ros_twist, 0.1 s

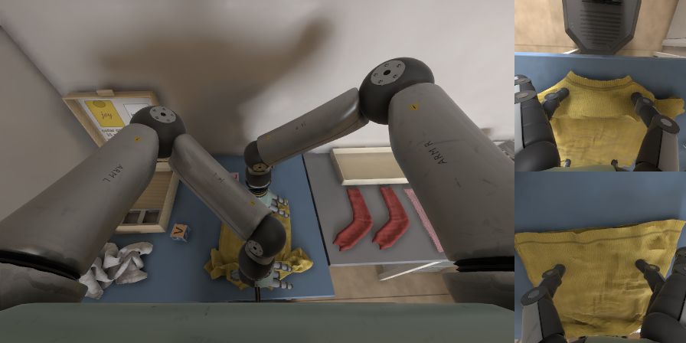R 454 -4 849, 0 0 -100, 1 -100 0, 108, tips 0 -64 145, 23 103 129, 0 61 146, -23 103 129. L 233 4 850, 0 1 -100, 0 100 1, 95, tips 0 57 145, 23 -100 132, 0 -55 147, -23 -103 129. Base. Head 0 52. Camera 130 -1 1509, 61 0 -79, 0 -100 0

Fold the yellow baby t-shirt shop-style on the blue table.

right_twist: {linear: {x: 0.000, y: 0.000, z: 0.000}, angular: {x: 0.00, y: 0.00, z: 0.00}}
right_gripper: {position: 0.108}
right_thumb: {thumb_x: 0.000, thumb_y: 0.000, thumb_z: 0.000}
right_index: {index_x: 0.000, index_y: 0.000, index_z: 0.000}
right_middle: {middle_x: 0.000, middle_y: 0.000, middle_z: 0.000}
right_ring: {ring_x: 0.000, ring_y: 0.000, ring_z: 0.000}
left_twist: {linear: {x: -0.001, y: -0.003, z: -0.027}, angular: {x: 0.00, y: 0.00, z: 0.00}}
left_gripper: {position: 0.095}
left_thumb: {thumb_x: 0.000, thumb_y: 0.000, thumb_z: 0.000}
left_index: {index_x: 0.000, index_y: 0.000, index_z: 0.000}
left_middle: {middle_x: 0.000, middle_y: 0.000, middle_z: 0.000}
left_ring: {ring_x: 0.000, ring_y: 0.000, ring_z: 0.000}
cmd_vel: {linear: {x: 0.000, y: 0.000}, angular: {z: 0.00}}
head: {pan: 0.00, tilt: 0.00}
